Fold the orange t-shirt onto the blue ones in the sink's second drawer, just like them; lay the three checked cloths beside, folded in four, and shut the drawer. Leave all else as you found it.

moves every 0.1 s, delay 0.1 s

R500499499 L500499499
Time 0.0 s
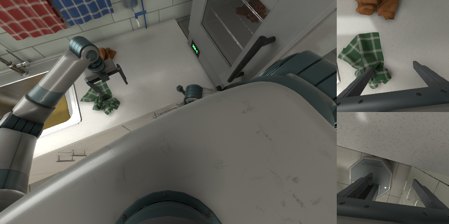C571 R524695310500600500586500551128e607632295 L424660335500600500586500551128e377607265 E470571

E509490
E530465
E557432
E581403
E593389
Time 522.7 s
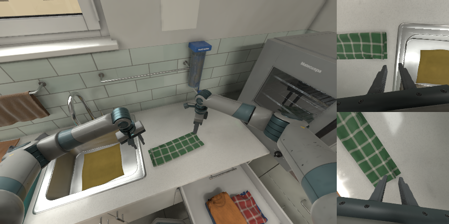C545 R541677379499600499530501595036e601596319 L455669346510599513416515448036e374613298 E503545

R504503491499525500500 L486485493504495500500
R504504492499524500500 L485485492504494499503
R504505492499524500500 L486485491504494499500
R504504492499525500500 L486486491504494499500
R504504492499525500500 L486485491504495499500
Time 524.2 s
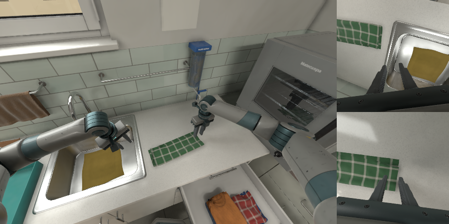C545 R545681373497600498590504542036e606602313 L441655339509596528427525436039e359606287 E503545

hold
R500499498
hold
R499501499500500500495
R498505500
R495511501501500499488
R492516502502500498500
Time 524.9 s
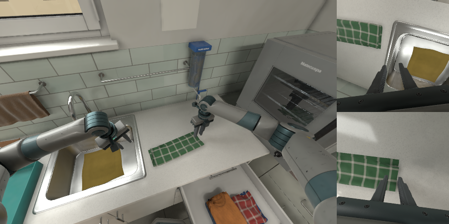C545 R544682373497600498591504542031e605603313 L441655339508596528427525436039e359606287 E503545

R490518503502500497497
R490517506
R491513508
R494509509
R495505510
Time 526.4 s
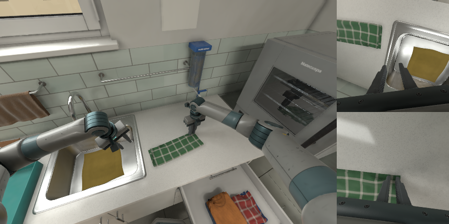C545 R537691383500600500591500542016e590606318 L441655339508596528427525436039e359606287 E503545

hold
hold
hold
R501499498
R502499498
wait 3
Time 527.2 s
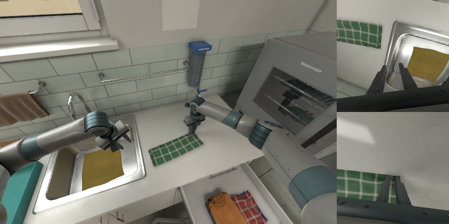C545 R537691383500600500591500542016e590606318 L441655339508596528427525436039e359606287 E503545

hold
R501501498
R501502498
R501504498
R500504499
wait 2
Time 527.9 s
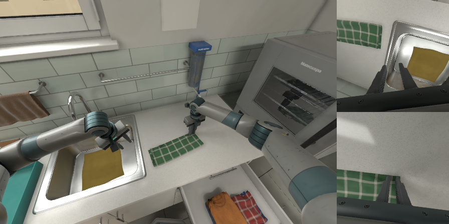C545 R537692383500600500591500542016e590606318 L441655339508596528427525436039e359606287 E503545

hold
R501499498
R501494498501500500505
R503487496
R505481494501500500507
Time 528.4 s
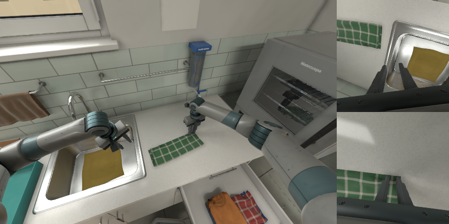C545 R537691383500600500591500542021e590606318 L441655339508596528427525436039e359606287 E503545

R509481488500500501500
R512485483499500502507
R516491479499500503500
R517495477499500503504
R516497479
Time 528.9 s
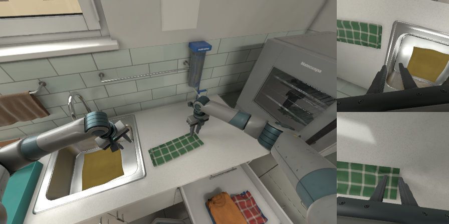C545 R540686379499600500591501542035e598605316 L441655339508596528427525436039e359606287 E503545

R513498483499500502500
R509498488
hold
hold
hold
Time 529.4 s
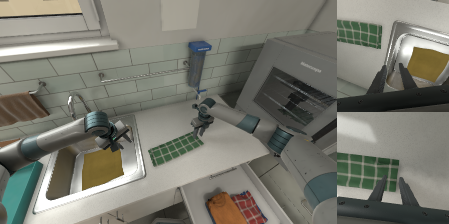C545 R545685373496600499591504542039e605605312 L441655339508596528427525436039e359606287 E503545

hold
R501505500499499500500
R501511500499498500500
R500516501499497500500
R501516501
R501511500500498499500
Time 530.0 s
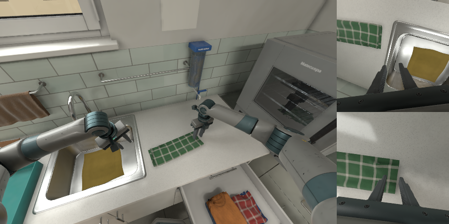C545 R545689373496600498590504544039e604606312 L441655339508596528427525436039e359606287 E503545

R501506500
R500502499
hold
hold
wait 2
R500501499
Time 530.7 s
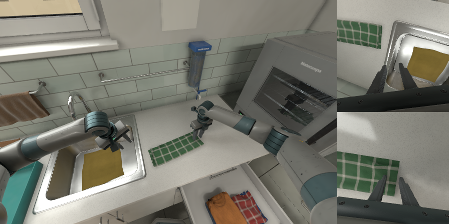C545 R545691374497600498589504545039e603607312 L441655339508596528427525436039e359606287 E503545

R500502499
R500503499
R501503499
R501504499
R501504498
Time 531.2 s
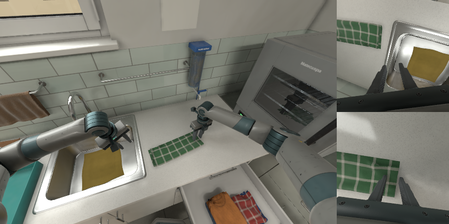C545 R545692374497600498589504545039e602608312 L441655339508596528427525436039e359606287 E503545

R501504498
hold
hold
R500504498500500500493
R499503497
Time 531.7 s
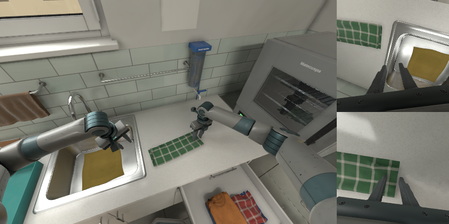C545 R545692374497600498589504545037e602608312 L441655340508596528427525436039e359606287 E503545

R498502497500500500491
R497502496
R497502496500500500495
R496502495
R496502495500500500493
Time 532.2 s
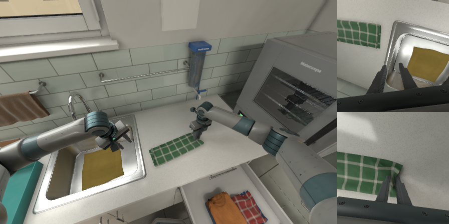C545 R544692374496600498589504545018e602608312 L441655340508596528427525436039e359606287 E503545

R496502495
R496502496500500500496
R496502496
R496502496
R496502496
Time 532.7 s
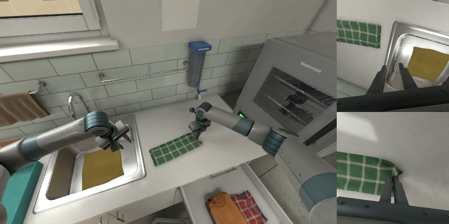C545 R542692373496600498589504545008e602609312 L441655340508596528427525436039e359606287 E503545

R497502496
R498502497
hold
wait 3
R499496498500500499500 L497500498
R498488497 L494502497500499500500
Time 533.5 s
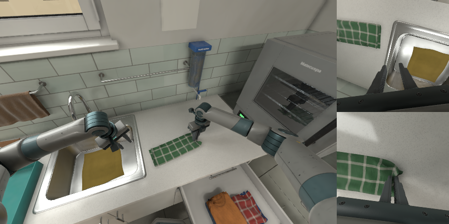C545 R541692372496600498589504545008e601609312 L441655339508596528427525436039e359606287 E503545

R496477496501500498500 L488504495501499501500
R494467496501501498500 L484505494501498501500
R489463493502501498500 L482505492501498501500
R485462491502501498500 L481506492501498501500
R480465489502501498500 L481506493501498501500
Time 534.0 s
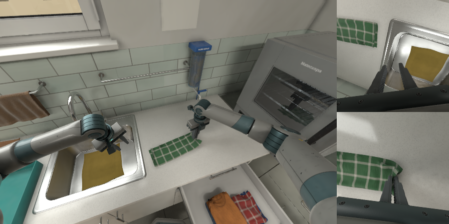C545 R539684371499600499590501544007e602606313 L437657338507596529428525435039e356604283 E503545

R477468488501501497500 L481506493501498501500
R474471487501501497500 L481507493501498501500
R472473486 L481506493501498502500
R470476484501501498500 L482506493
R468480483501501498500 L482505493501498501500
